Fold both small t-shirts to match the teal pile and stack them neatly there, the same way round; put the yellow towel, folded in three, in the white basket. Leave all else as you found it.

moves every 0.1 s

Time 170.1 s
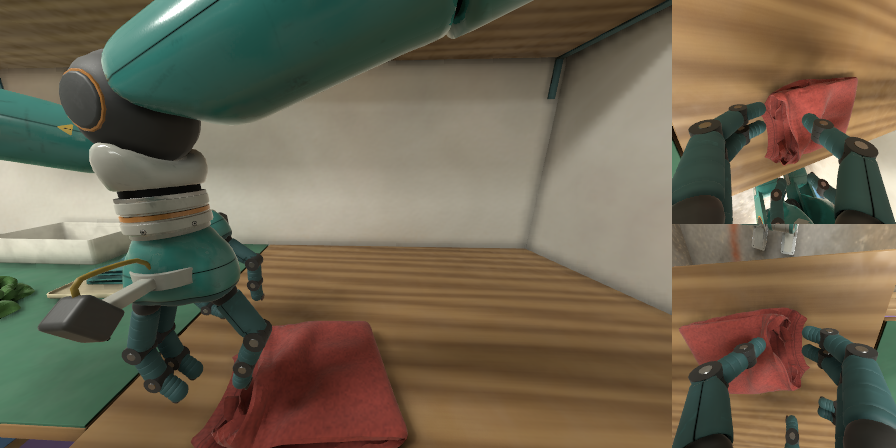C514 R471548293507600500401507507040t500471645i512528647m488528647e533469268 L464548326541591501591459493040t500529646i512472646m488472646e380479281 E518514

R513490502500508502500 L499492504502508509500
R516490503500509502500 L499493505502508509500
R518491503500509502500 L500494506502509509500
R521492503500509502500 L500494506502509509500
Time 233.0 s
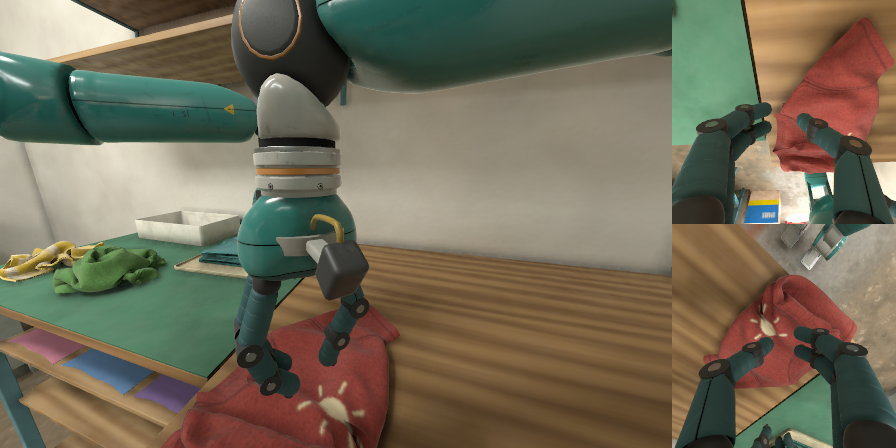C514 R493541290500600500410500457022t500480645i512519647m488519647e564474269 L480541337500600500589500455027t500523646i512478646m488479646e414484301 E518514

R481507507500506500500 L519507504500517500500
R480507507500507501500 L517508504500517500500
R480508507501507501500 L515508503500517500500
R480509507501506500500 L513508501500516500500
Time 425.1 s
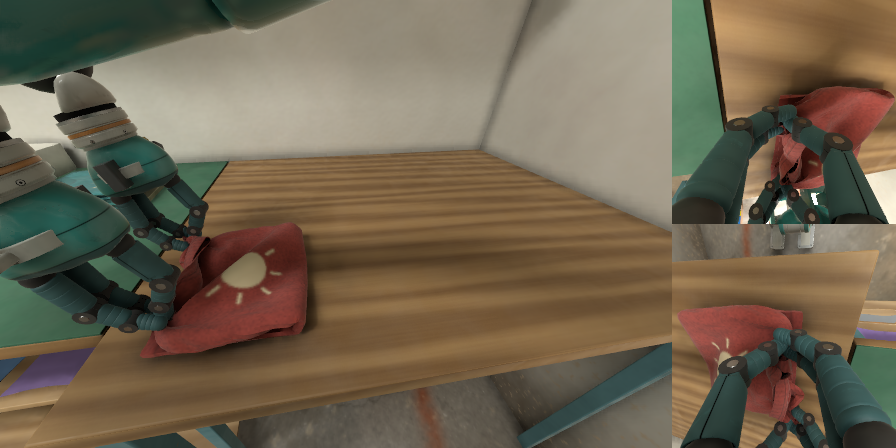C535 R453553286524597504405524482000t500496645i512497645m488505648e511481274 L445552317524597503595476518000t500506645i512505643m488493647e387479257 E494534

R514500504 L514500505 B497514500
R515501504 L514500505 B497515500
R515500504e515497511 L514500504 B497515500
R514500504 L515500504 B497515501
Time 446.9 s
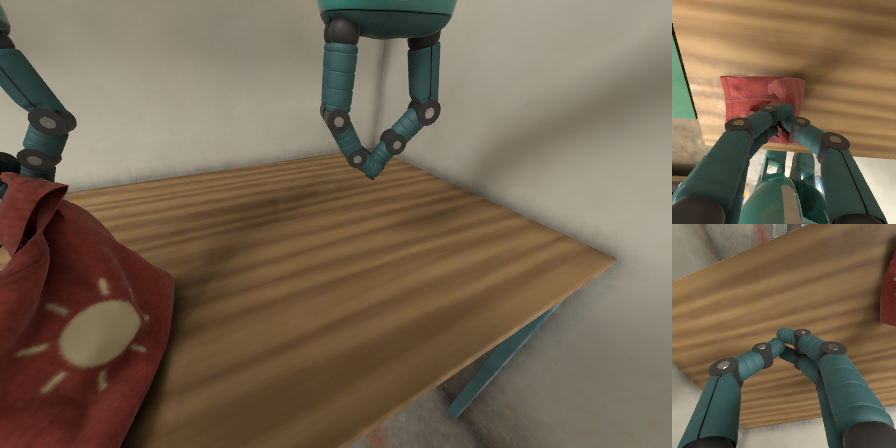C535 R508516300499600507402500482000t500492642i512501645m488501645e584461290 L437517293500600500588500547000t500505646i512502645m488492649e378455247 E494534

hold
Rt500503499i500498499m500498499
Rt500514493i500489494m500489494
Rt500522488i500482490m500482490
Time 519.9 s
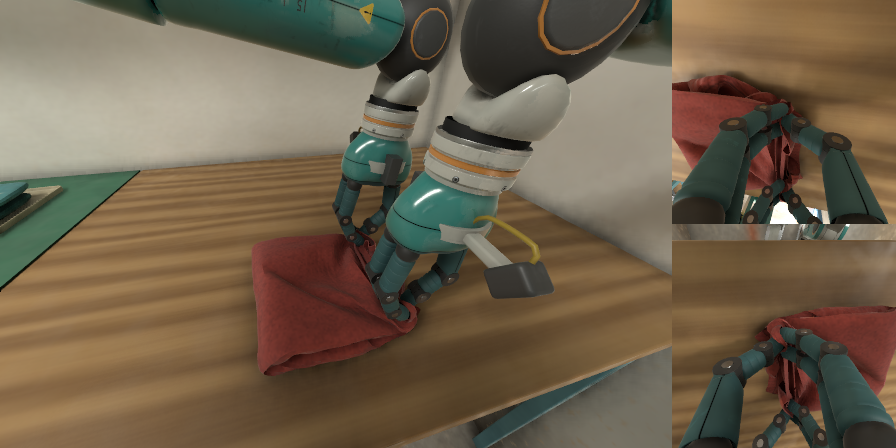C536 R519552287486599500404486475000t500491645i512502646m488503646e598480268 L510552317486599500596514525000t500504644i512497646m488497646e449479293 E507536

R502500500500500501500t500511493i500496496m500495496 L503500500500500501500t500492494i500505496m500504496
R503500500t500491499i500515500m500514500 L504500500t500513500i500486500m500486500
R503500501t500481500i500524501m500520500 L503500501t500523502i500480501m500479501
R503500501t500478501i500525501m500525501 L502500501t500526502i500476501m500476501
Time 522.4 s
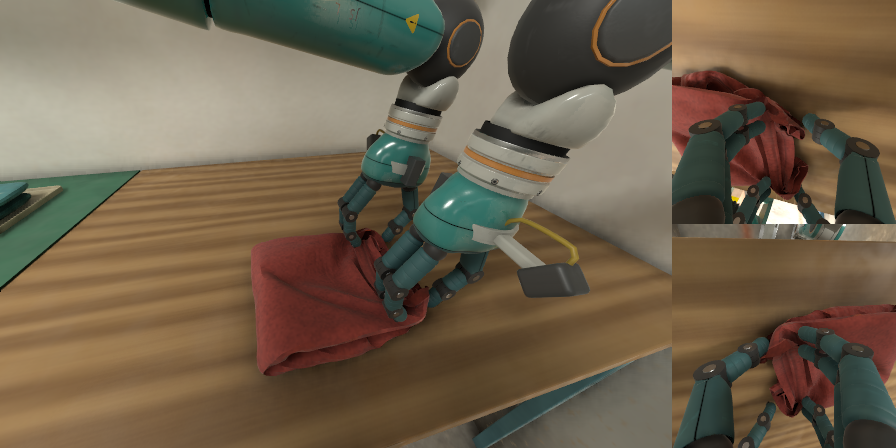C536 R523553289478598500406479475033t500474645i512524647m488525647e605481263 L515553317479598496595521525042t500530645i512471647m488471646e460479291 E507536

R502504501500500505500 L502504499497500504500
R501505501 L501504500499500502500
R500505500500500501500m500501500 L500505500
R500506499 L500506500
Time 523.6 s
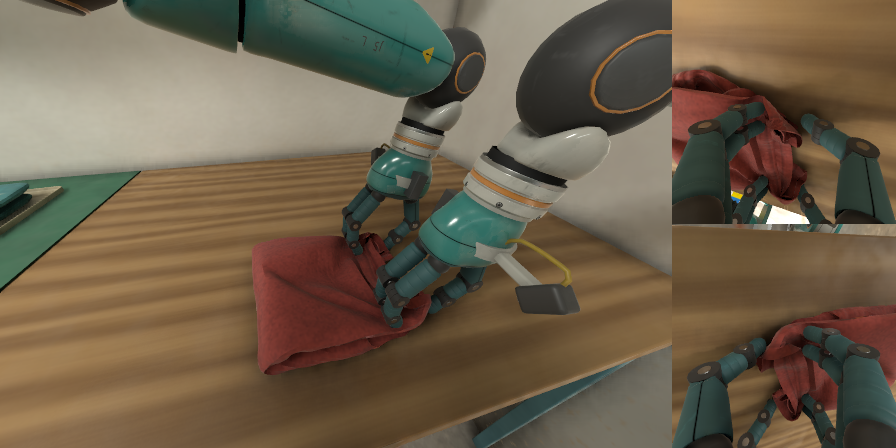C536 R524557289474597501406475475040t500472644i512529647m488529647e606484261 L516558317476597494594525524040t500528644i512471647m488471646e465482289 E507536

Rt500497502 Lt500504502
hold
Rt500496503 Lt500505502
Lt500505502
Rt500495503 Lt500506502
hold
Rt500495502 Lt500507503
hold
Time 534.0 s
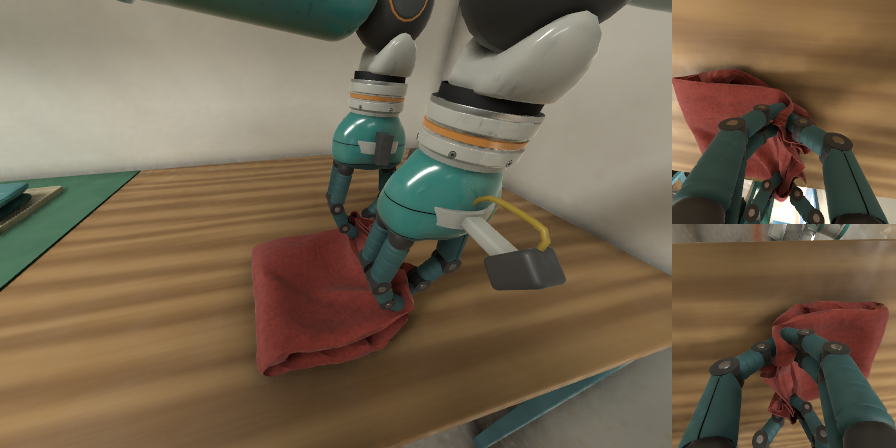C536 R517548287488599506404489475000t500489645i512504646m488506648e597477269 L509547315491600496596509525000t500507646i512495647m488491647e444477293 E507536

R505514501499499507500 L505512501498500505500
R504514501499500507500 L504512500498500505500
R503513500499500506500 L503511500498500505500
R502511500500500505500 L502509500499500504500
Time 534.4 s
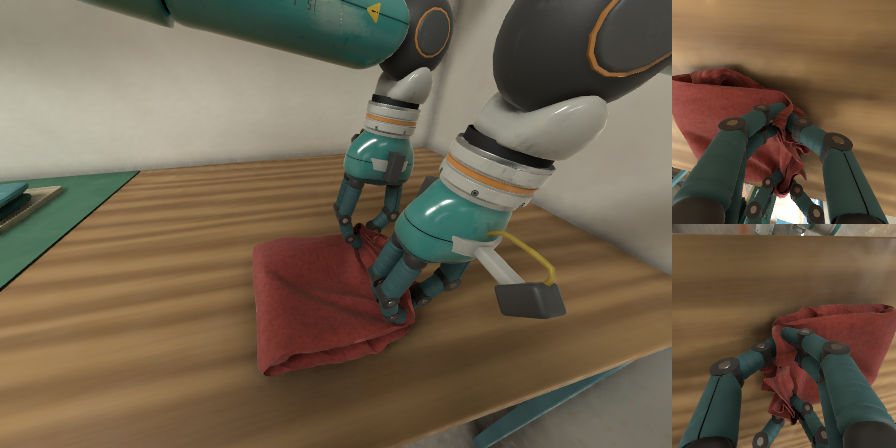C536 R519554287478598504405480474000t500489645i512504646m488506648e602482265 L511552315484598493595517524000t500507646i512495647m488491647e452479292 E507536

R502508501500500504500 L502507500499500503500
R501506500500500503500 L501505500
R500503500 L501503500500500501500
hold
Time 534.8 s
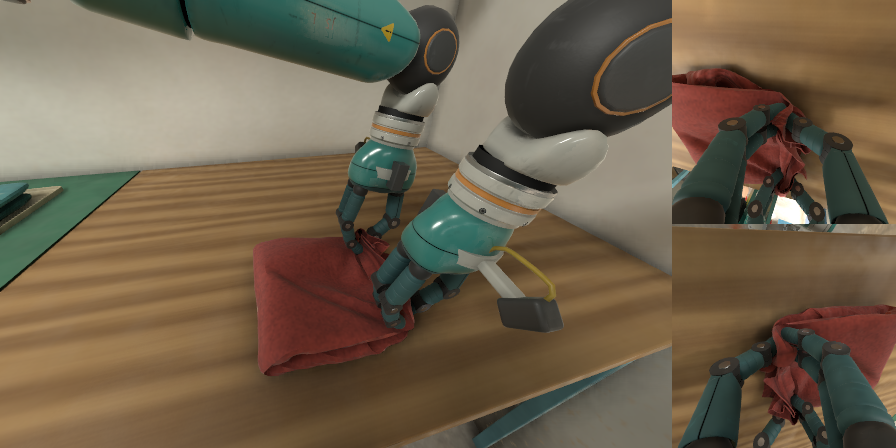C536 R519556287474596504406476474000t500489645i512504646m488506648e604484263 L511555315481598492595521524000t500507646i512495647m488491647e455481291 E507536

hold
hold
L501499500t500474484i500521488m500522489
L502499500499500499500t500488492i500508494m500509494
L503500500t500511499i500487499m500489499
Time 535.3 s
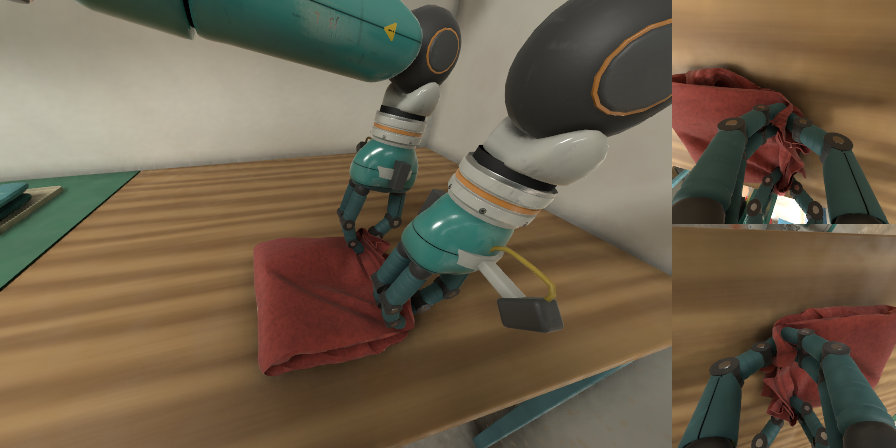C536 R519556287474596504406476474000t500489645i512504646m488506648e604484263 L512555315481598491595520524000t500507645i512494646m488491647e455480291 E507536

L502500500500500499500t500523500i500480500m500479500
L503500500t500528501i500475501m500477501
L503500500500500499500t500519501i500480501
L503500500500500499500t500508500i500490500m500493500
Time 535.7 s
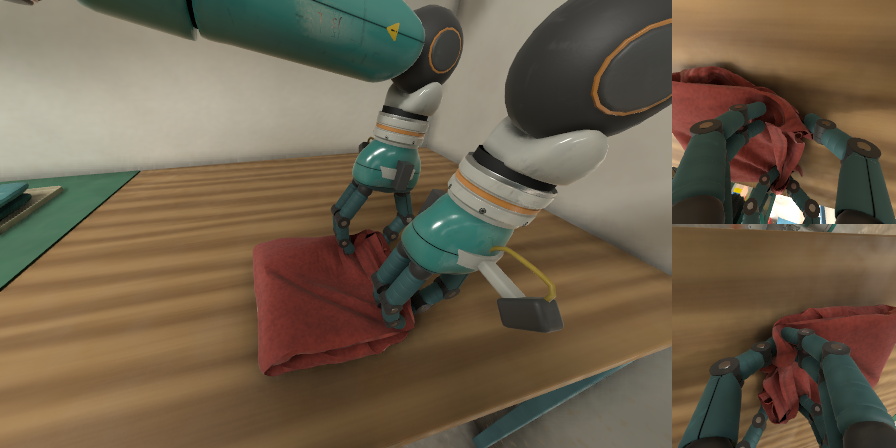C536 R519556287474596504406476474000t500489645i512504646m488506648e604484263 L513555315483598491595519524046t500532646i512470647m488469647e456481291 E507536

L502500500500500499500t500501500
L502500500500500499500
L503500499500500499500
L503499499500500499500
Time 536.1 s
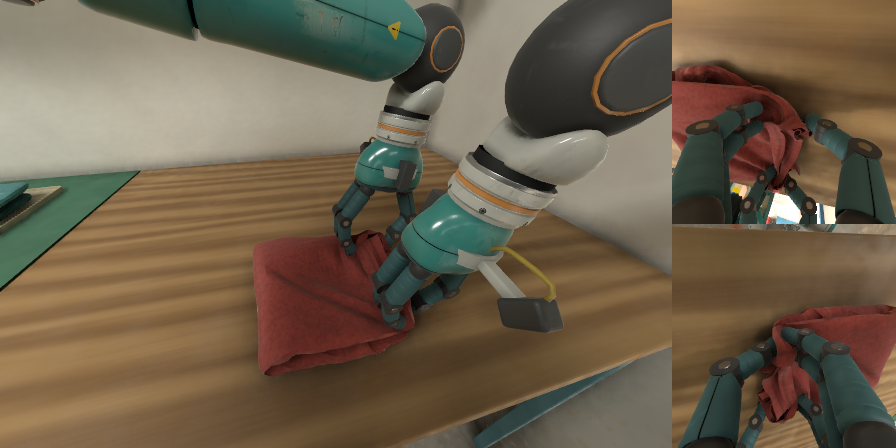C536 R519556287474596504406476474000t500489645i512504646m488506648e604484263 L514555315484598491595518524047t500533646i512469647m488469647e456481291 E507536

L503499500500500499500
L502500500500500499500
L502500500500500499500
L502500500500500499500
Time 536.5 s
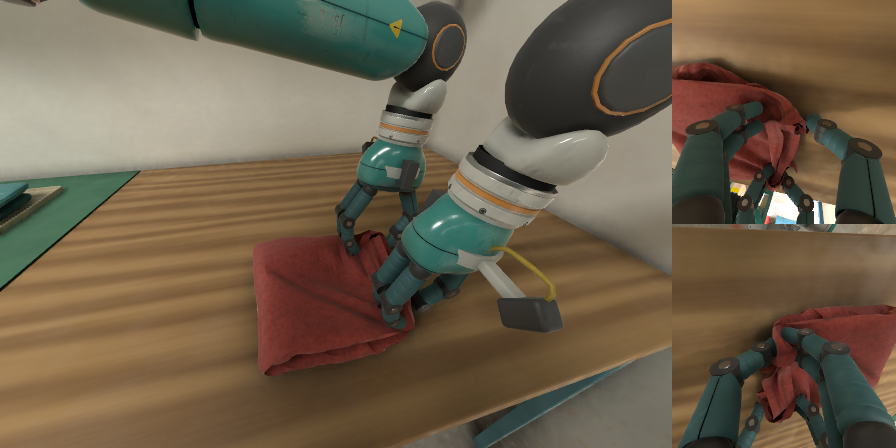C536 R519556287474596504406476474000t500489645i512504646m488506648e604484263 L515554315485599491596516524047t500533646i512469647m488469647e456481291 E507536

L502500500500500499500
L503500500500500499500
L503500500500500499500
hold
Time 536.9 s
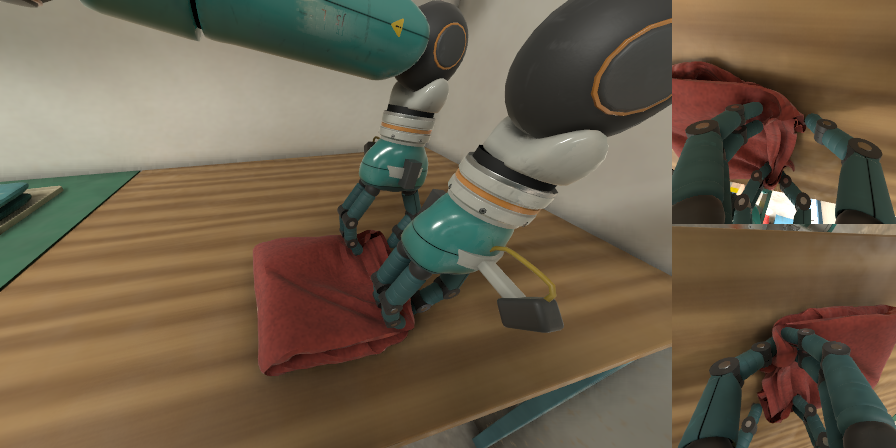C536 R519556287474596504406476474000t500489645i512504646m488506648e604484263 L516554315487599491596515524047t500533646i512469647m488469647e456481291 E507536

hold
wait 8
R500501500500500501500 L501500499500500502500
R500502500500500502500 L503500499500500504500
R501502499501500503500 L505501498501500507500
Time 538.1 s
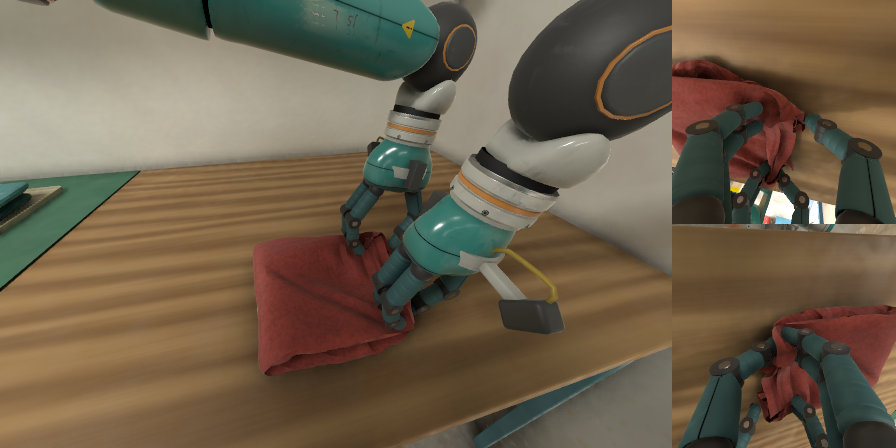C536 R519557287472596504407474474000t500489645i512504646m488506648e604484262 L517554315483598491595519524047t500533646i512469647m488469647e459481291 E507536

R501502499502500504500 L505502498501500508500
R501503499502500505500 L504503498501500508500
R501503499501500504500 L502504499500501508500
L501505499500501505500
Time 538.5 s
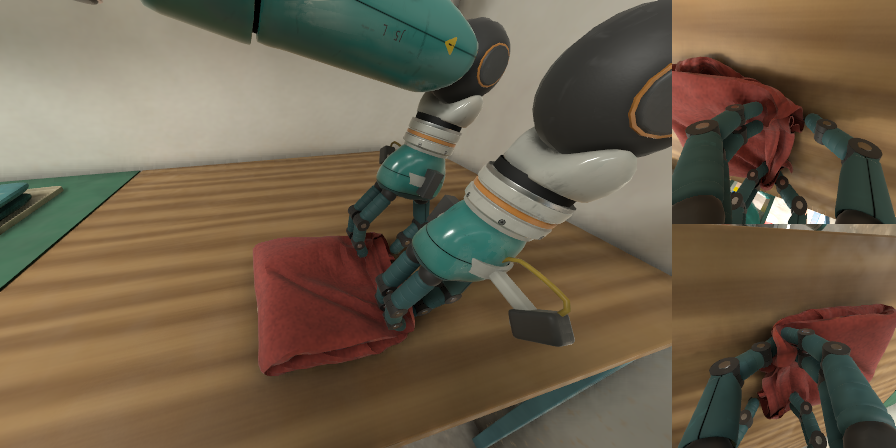C536 R520557287467594507408470474000t500490645i512504646m488506648e608486260 L518556314471596492593530524047t500533646i512469647m488469647e468481287 E507536

R500501500500500501500 L501505500
L500505501
L499506501
L499507500
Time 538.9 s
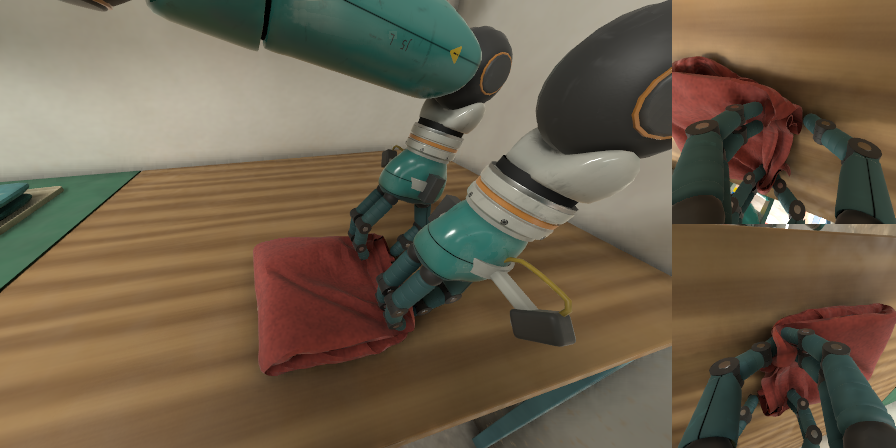C536 R519557287466594507409469474000t500490645i512504646m488506648e608486259 L519557314472596493593529523045t500530645i512469647m488469647e470482287 E507536

L498507500
hold
Lt500504502
L497506500
Lt500505502
Lt500506502
Lt500507502
Lt500504502i500502500m500502500
L496507499t500498501i500505500m500505500
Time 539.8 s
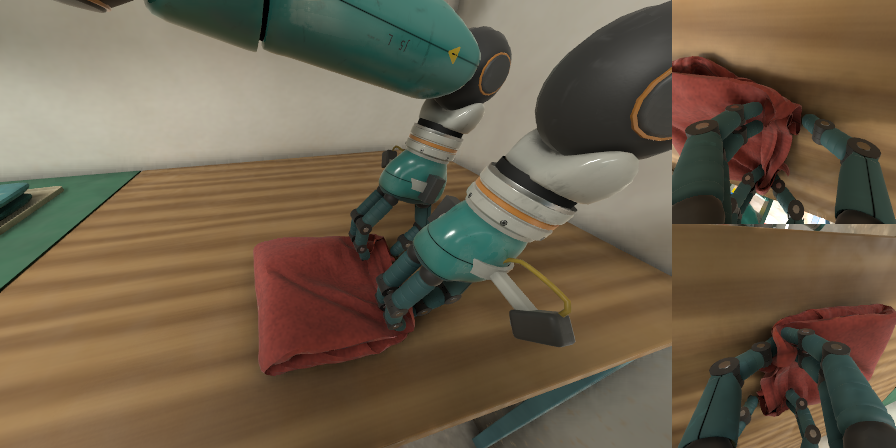C536 R519557287466594507409469474000t500490645i512504646m488506648e608486259 L519557314473596493593528523044t500529645i512469647m488469647e470482287 E507536

L495507499t500497501
L493507499499499503500t500497501i500505500m500506500
L492507499499499505500t500497501i500505500m500506500
L493507499498500506500t500497501i500505500m500506500
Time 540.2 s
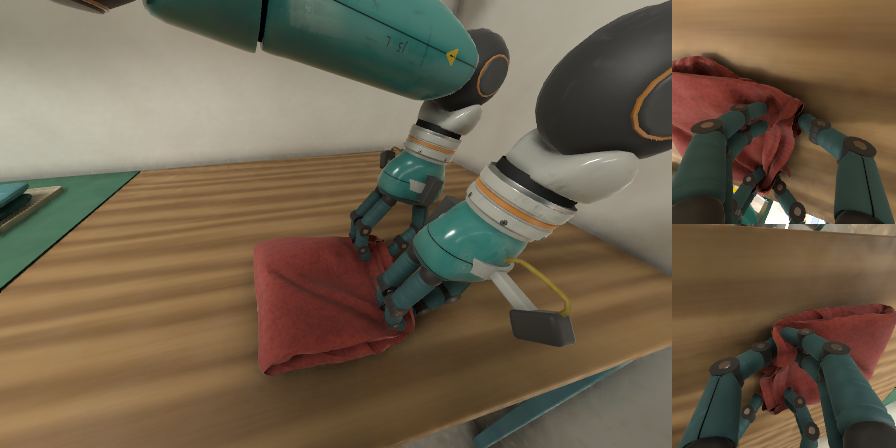C536 R519557287466594507409469474000t500490645i512504646m488506648e608486259 L518558314471595493592530524033t500524644i512474647m488475647e470482287 E507536

L494506499498500507500t500497501i500505500m500506500
L494506498498500508500t500498501i500505500m500506500
L494506498498500509500t500498502i500505500m500506500
L494505498498500507500t500499502i500505500m500506500
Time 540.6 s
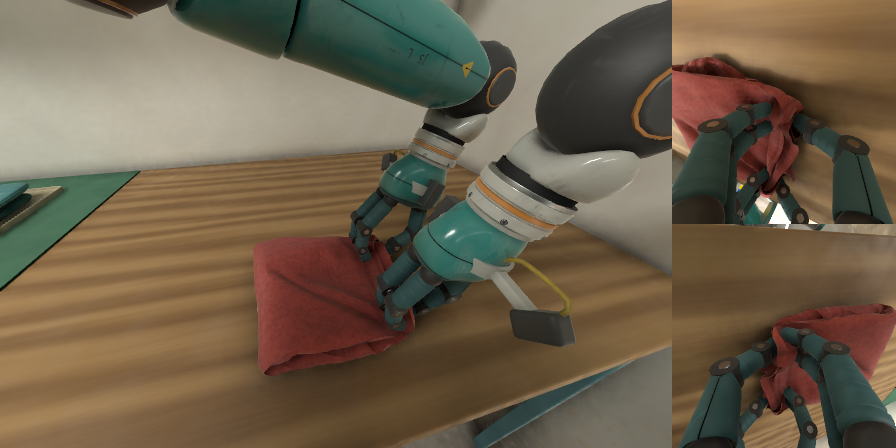C536 R519557287466594507409469474000t500490645i512504646m488506648e608486259 L516558313462592490589539523019t500517644i512480647m488481647e476483284 E507536

L495503499t500499502i500505500m500506500
L494503499t500499502i500505500m500506500
L494502499t500498501i500505500m500506499
L495502499t500497501i500505500m500507499
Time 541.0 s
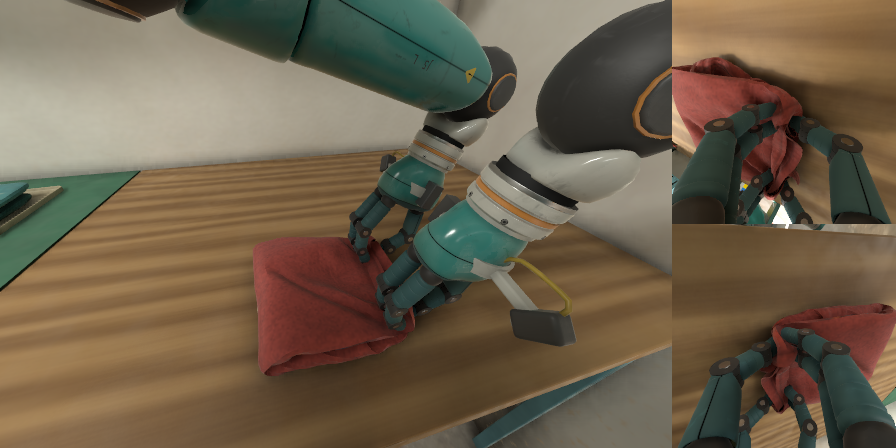C536 R519557287466594507409469474000t500490645i512504646m488506648e608486259 L515558313460591490588541523011t500513645i512485647m488487647e476483284 E507536

L496501499t500496501i500506500m500507500
L497501499i500506500m500506500
Lt500495499i500506499m500507499
L499502499t500499499i500507499m500509498
Li500508499
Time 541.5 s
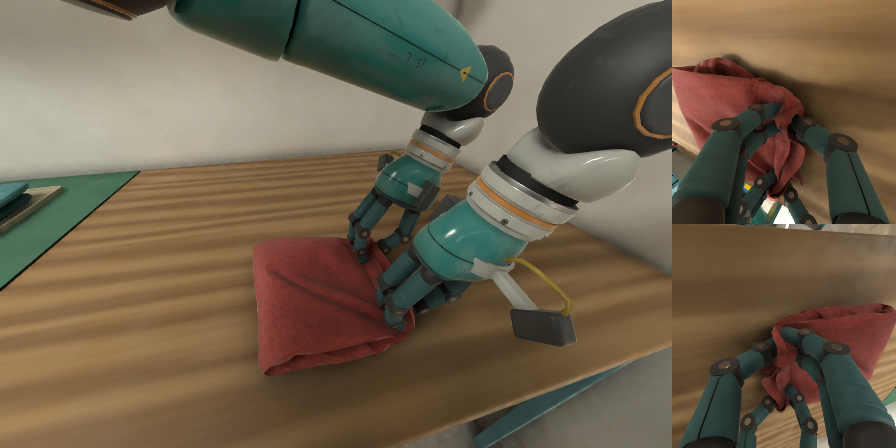C536 R519557287466594507409469474000t500490645i512504646m488506648e608486259 L514558313459591490588542523005t500513646i512490648m488492648e475483284 E507536

Lm500504498
Li500508498
Lt500492497i500508496m500509496
Lt500482491i500515492m500517492
Lt500473485i500522488m500524488
Lt500472484i500523488m500524487
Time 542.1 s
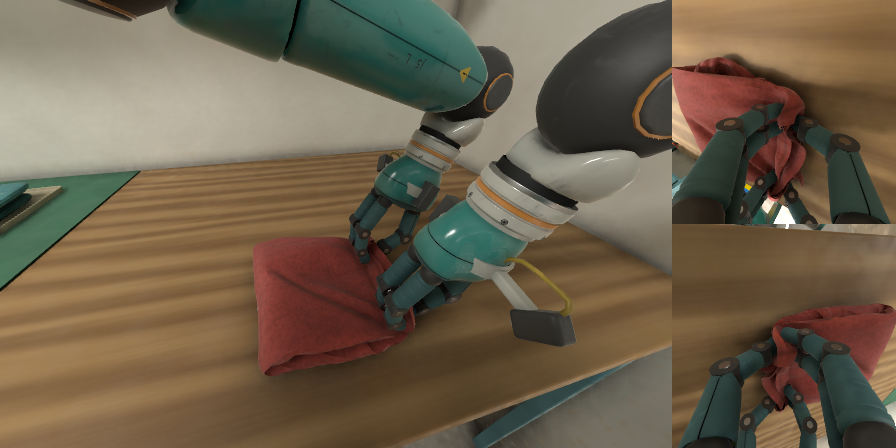C536 R519557287466594507409469474000t500490645i512504646m488506648e608486259 L514558313459591490588542523002t500512645i512493647m488494647e475483284 E507536

hold
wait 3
R500500500500500499500 L499499500500500499500
R499498500500500497500 L499496500500500497500
R499495500500500496500 L498493501501500494500
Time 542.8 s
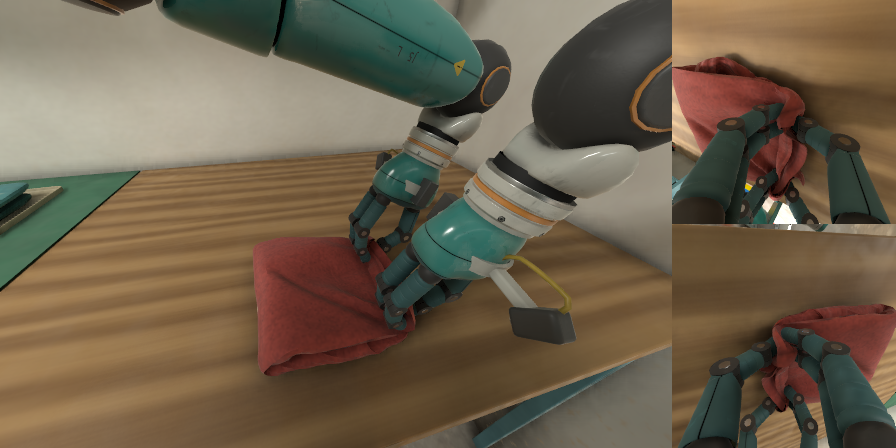C536 R519556287469595507408471474000t500490645i512504646m488506648e607485260 L514557313462592490589539523000t500512645i512495646m488494647e472483285 E507536

R499492500501500495500 L497491500501500492500
R498489500500501494500 L496489500501499490500i500520489
R497488500500501493500 L496487500500499489500
R497488500500500493500 L495487500500499489500
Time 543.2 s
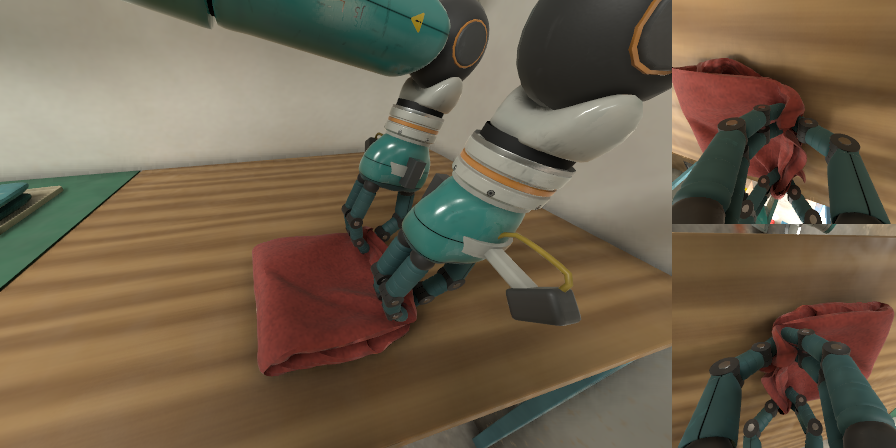C536 R519552287477597507405480474000t500490645i512504646m488506648e604482264 L512552313476597491594525524000t500512645i512496646m488495647e460479291 E507536

R498488499501500493500 L495487499501500490500
R497487499501500494500 L494487499501500492500
R495487499500500495500 L494487499501500494500
R494488499500500495500 L494487499500499494500
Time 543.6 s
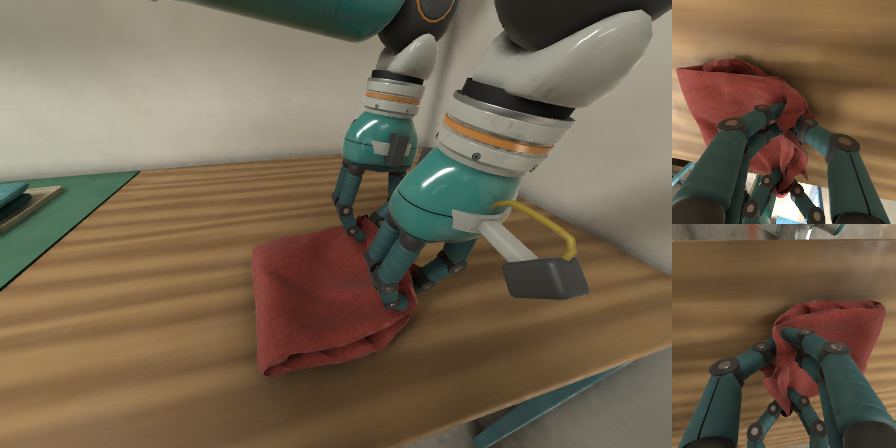C536 R517546287486599508404488474000t500489645i512504646m488506648e599478268 L510546312487599493596514524000t500512645i512496646m488495647e448476293 E507536

R494488498501500495500 L493487498500499494500m500522488
R493487498501501495500e485487511 L492488498501500494500
R492488498500501495500 L492488498501500494500
R492490498500500495500 L493490499501500495500
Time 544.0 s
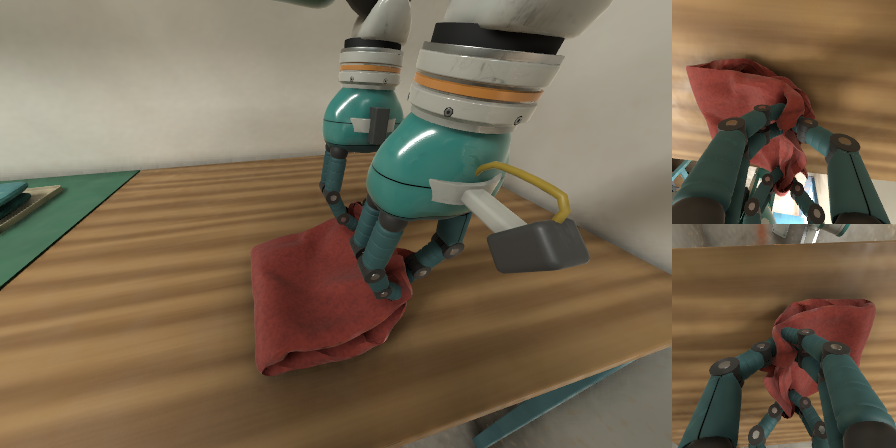C536 R514541286493599509403496475000t500489645i512504646m488506648e593472272 L507540312496600494597505525000t500512645i512496646m488495647e439474294 E507536

R493490499501500496500 L494491499500500495500
R495493499501500497500 L495494499500500496500
R496495499500500498500 L496496499
L498498499500500499500
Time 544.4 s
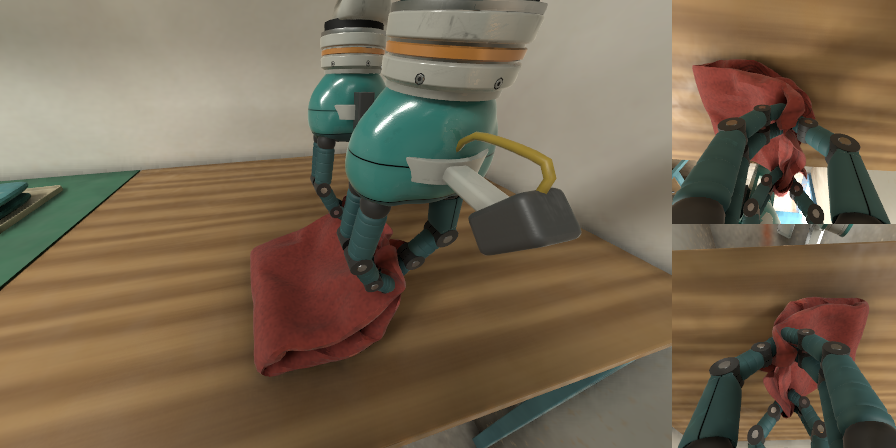C536 R512537286497599510403500475000t500489645i512504646m488506648e588470274 L505538311501600495597500525000t500512645i512496646m488495647e433473294 E507536

L500499500
hold
hold
hold
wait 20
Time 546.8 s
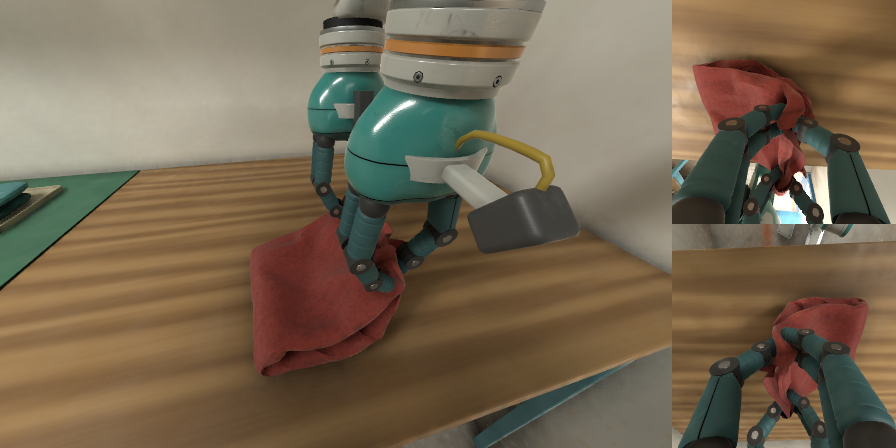C536 R512538285497599510403500475000t500489645i512504646m488506648e588470274 L505537311501600495597500525000t500512645i512496646m488495647e433473294 E507536

L502501500500500501500t500474486i500517491m500520489
L504501501500500502500t500488493i500503496m500506495
L505501501500500503500t500511499i500481501m500483500
L504502501500500503500t500524500i500472501m500476500
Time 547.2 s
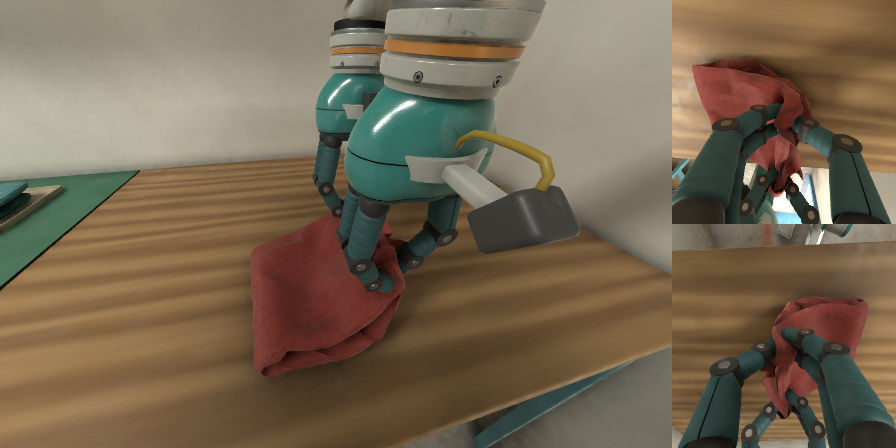C536 R512538285497599510403500475000t500489645i512504646m488506648e588470274 L507538312498600495597503525010t500515644i512489645m488489646e435472294 E507536

L504502501500500502500t500527501i500472502m500473501
L504502501500500502500t500519501i500479500m500478500
L505502501499500502500t500507500i500490500m500488500
L505502501499500503500t500501500i500496500m500495500
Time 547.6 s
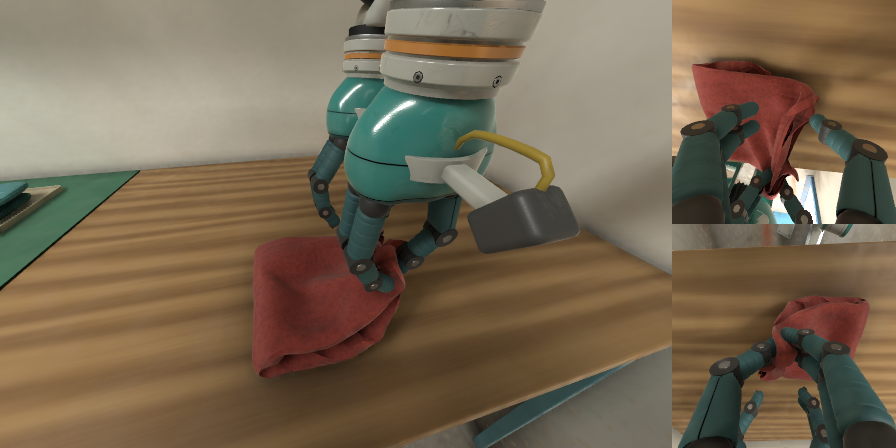C536 R512538285497599510403500475000t500489645i512504646m488506648e588470274 L509539312495600494597506525057t500538645i512464647m488464646e439473294 E507536

L505501501500500503500
L505501501500500502500
L504501501500500502500
L505502501500500502500
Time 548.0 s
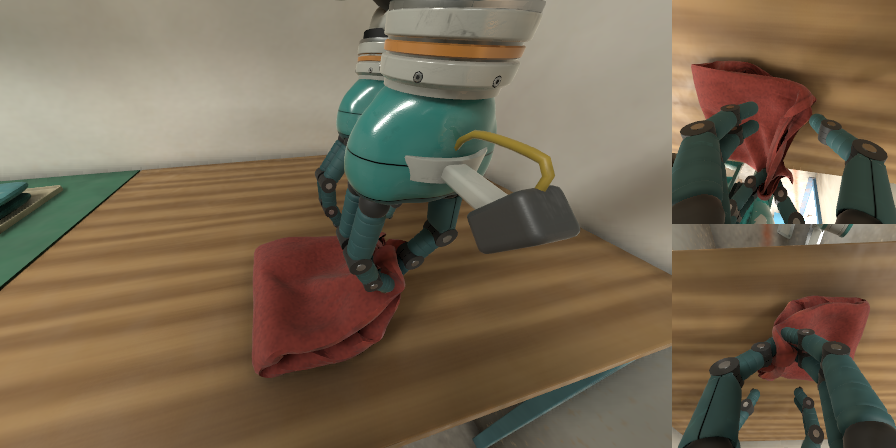C536 R512538285497599510403500475000t500489645i512504646m488506648e588470274 L511539313491599494596510525057t500538645i512464647m488464647e444473294 E507536

L505502501500500503500
L504502501499500503500
L505501501499500502500
L505501501500500502500
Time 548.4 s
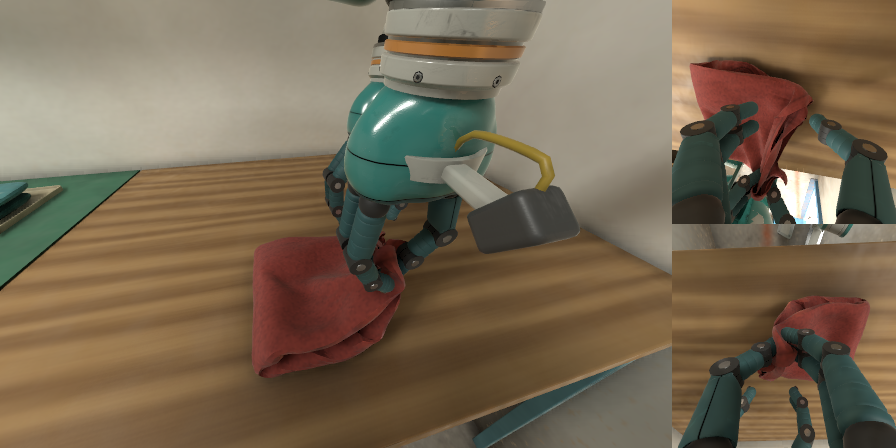C536 R512538285497599510403500475000t500489645i512504646m488506648e588470274 L513540313488599492596514525057t500538645i512464647m488464647e448473294 E507536

L505502501500501502500
L504502501500500503500
L504501501500500503500
L505501501500500502500
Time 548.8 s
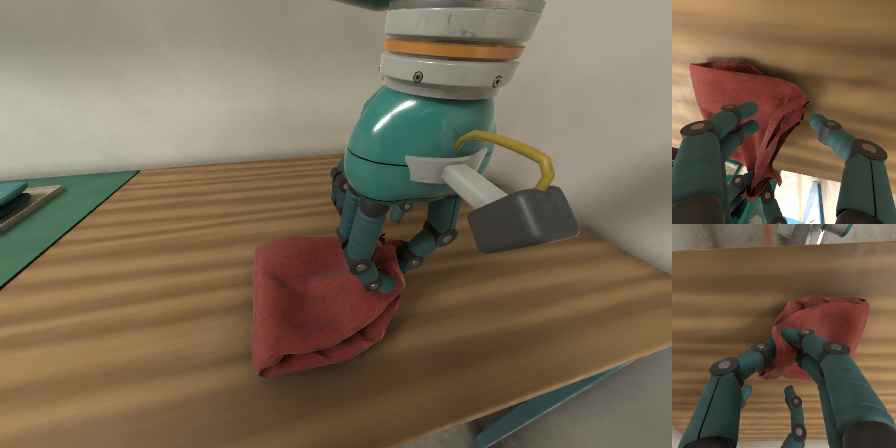C536 R512538285497599510403500475000t500489645i512504646m488506648e588470274 L514541313484598492595518524057t500538645i512464647m488464647e453473293 E507536

hold
hold
hold
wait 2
L502502499499500502500t500504500i500496500m500496500
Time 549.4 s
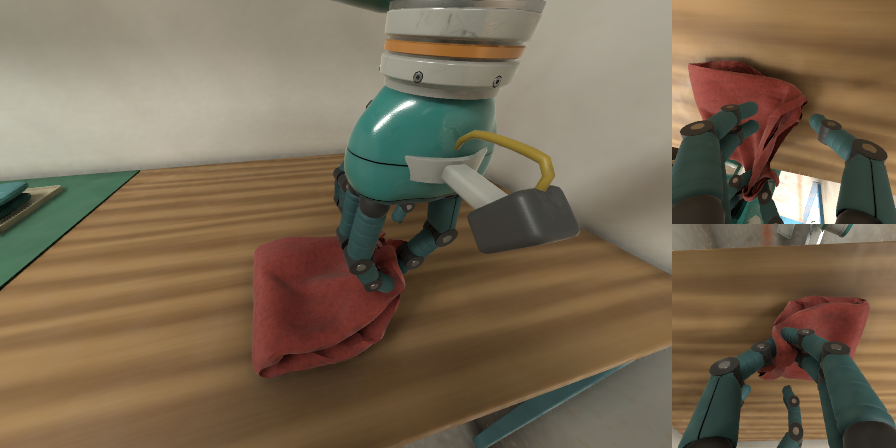C536 R512538285497599510403500475000t500489645i512504646m488506648e588470274 L515541313483598492595518524057t500538645i512464647m488464647e454473293 E507536

L504504499499500505500
L507506498498500508500t500503500
L508508498497500510500
L507511498497501511500
